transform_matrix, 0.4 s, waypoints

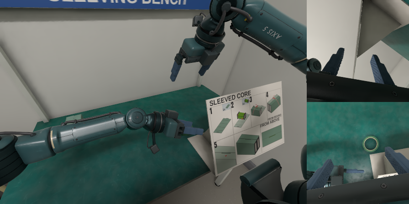R 437 -298 1101, 38 0 -92, 1 -100 0, 109. L 332 -277 947, -25 -92 -31, 91 -11 -41, 57. Base. Head -22 36. Camera 110 -33 1273, 75 -31 -59, -38 -92 0
right matrix: 0.923 0.006 0.384 0.437 0.006 -1.000 0.002 -0.298 0.384 0.001 -0.923 1.101; gripper: 0.109
left matrix: -0.343 0.905 -0.251 0.332 0.380 -0.111 -0.918 -0.277 -0.859 -0.410 -0.306 0.947; gripper: 0.057
base: 0.000 0.000 0.000
head: -0.390 0.625

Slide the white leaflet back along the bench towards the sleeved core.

right matrix: 0.923 0.007 0.384 0.437 0.006 -1.000 0.002 -0.298 0.384 0.001 -0.923 1.101
left matrix: -0.479 0.861 -0.172 0.328 0.273 -0.040 -0.961 -0.306 -0.834 -0.508 -0.215 0.936
head: -0.388 0.625
